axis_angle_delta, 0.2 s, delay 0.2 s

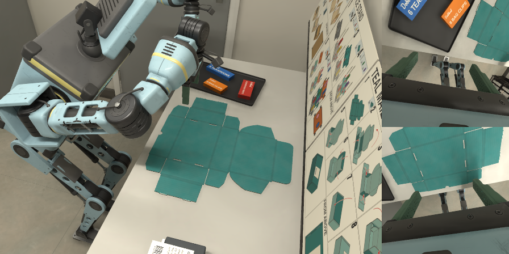R 498 -20 250, 0 0 -100, 0 -100 0, 110. L 387 421 175, 14 -35 -93, 6 -93 36, 110. Base. Camera 702 -869 893, -17 71 -68, 96 26 4

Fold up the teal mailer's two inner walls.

right position: 0.0 0.0 0.0
left position: 4.7 -4.5 -4.5; rotation: -0.94 -0.26 -0.21 11.3
base: 0.0 0.0 0.0
